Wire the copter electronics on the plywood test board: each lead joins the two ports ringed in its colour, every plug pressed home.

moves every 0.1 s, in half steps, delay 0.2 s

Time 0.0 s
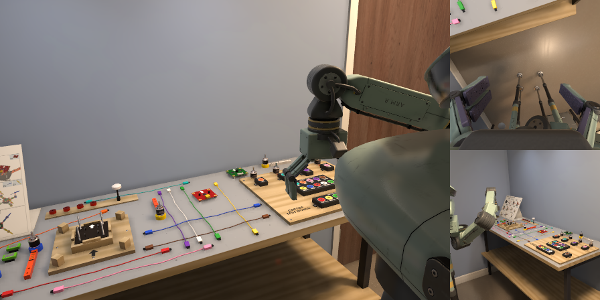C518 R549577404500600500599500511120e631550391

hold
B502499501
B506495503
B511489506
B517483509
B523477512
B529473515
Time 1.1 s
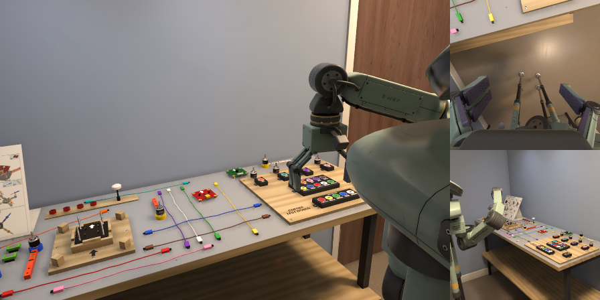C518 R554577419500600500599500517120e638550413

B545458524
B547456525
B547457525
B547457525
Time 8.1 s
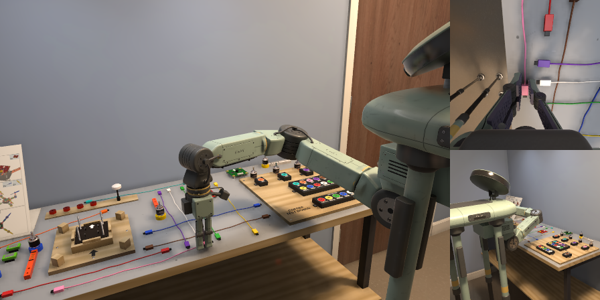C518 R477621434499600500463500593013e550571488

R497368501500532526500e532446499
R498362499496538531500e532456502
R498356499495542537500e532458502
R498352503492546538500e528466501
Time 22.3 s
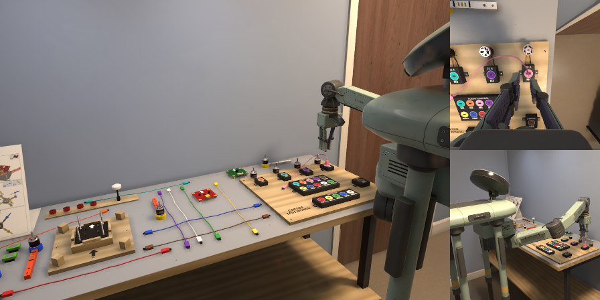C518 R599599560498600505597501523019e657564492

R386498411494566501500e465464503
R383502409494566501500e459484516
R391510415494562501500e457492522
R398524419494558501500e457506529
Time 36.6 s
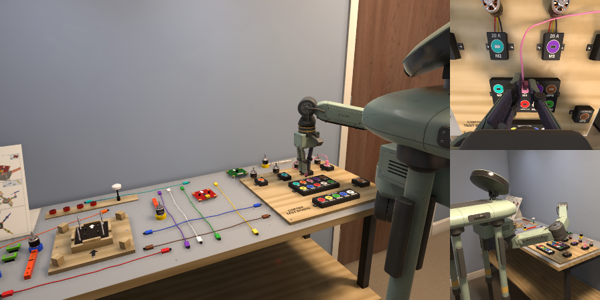C518 R575614533500600500593500538012e656573496

R501500496
hold
hold
hold
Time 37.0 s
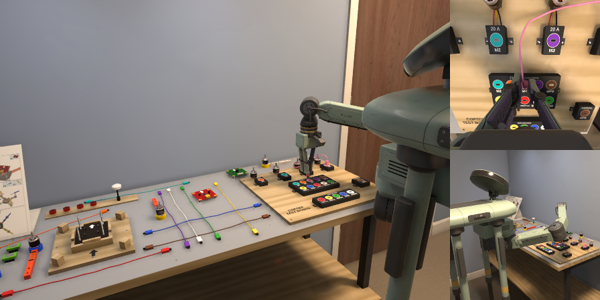C518 R576614531500600500593500538012e656573495

hold
R505502484506500502500
R510504473509500504500
R509506479509500504500
R503508492
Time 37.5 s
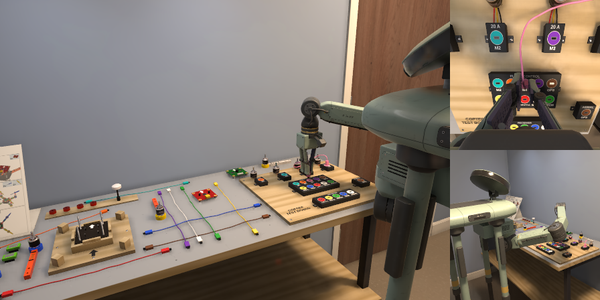C518 R577614528499600504593499538012e659573493

R499508502
R498508503
R499512502
R499516502
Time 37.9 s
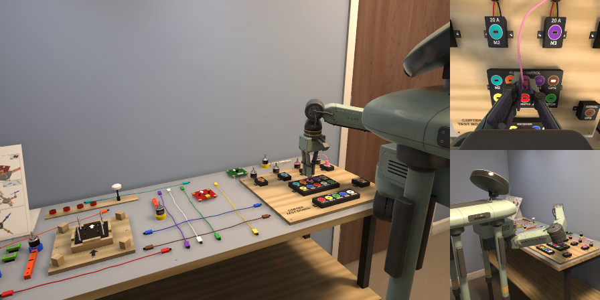C518 R577615528498600505593500538012e661574493

R499520502
R499524502
hold
R500518500
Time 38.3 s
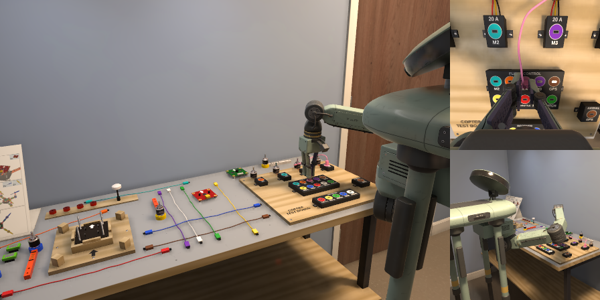C518 R577617528498600505593500538012e661575493

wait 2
R500510500
R500504500
R500500500
hold
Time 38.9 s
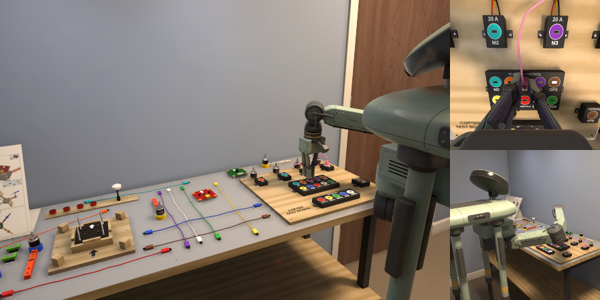C518 R577617528498600505593500538012e661575493

R500498500
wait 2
R500498500500500500510
R500498500500500500507
hold
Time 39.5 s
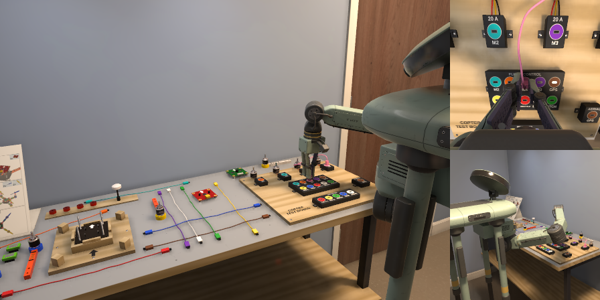C518 R577617528498600505593500538014e661575493

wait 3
R500496500
R500484500e500482500
R500466500e500464500
R500452500e500454500
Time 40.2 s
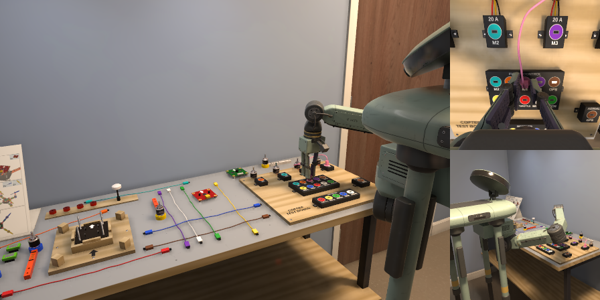C518 R577616528498600505593500538019e661573493

R500452500e500456500
R500460500e500458500
R500474500e502470501
Re500484500
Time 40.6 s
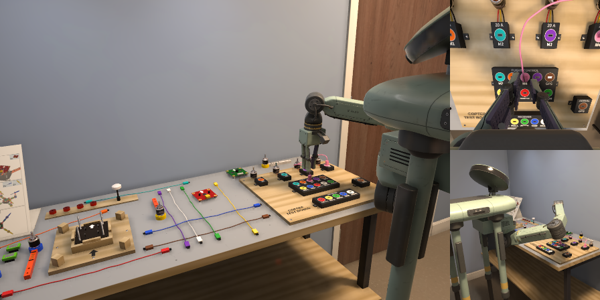C518 R577606528498600505593500538019e661564493

hold
hold
hold
hold
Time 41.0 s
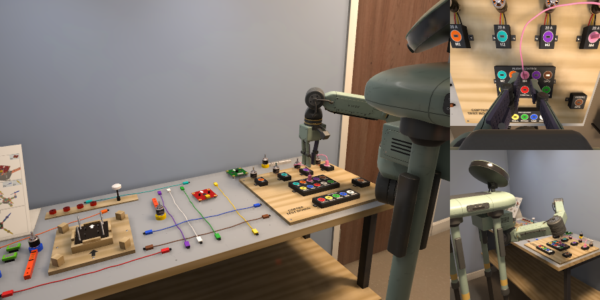C518 R577605528498600505593500538019e661562493

R497486501500504500500
R493472500499512502500
R480464501499534502500
R467466503499556502500
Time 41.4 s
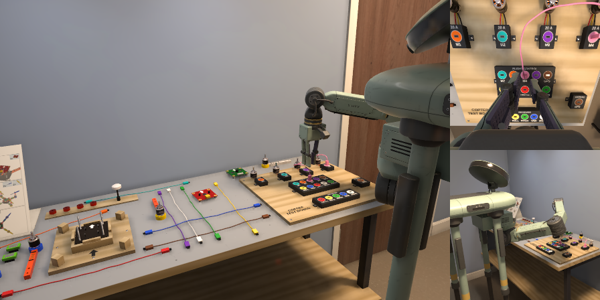C518 R577603528498600505593500536019e660561493

R453476503498578503500
R443484503497594505500
R442490505497600505500
R440490504499600504500e449480519
